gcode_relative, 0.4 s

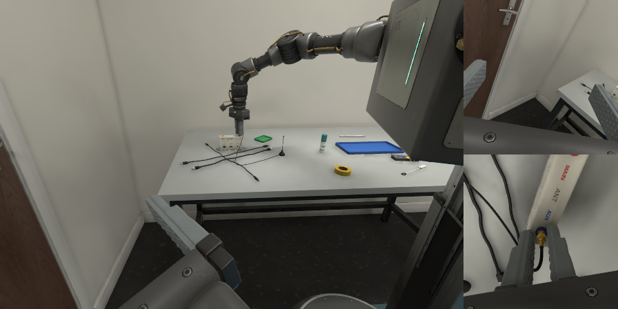R 608 -464 893, 0 -1 -100, 82 -57 0, 15. L 413 483 1110, 86 -50 -7, -48 -85 19, 110. Camera 282 544 1232, 31 -86 -40, -94 -34 -1

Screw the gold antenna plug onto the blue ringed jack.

T1 G91 G1 X0.0 Y0.0 Z0.0 A0.0 B0.0 C0.2 S0.5
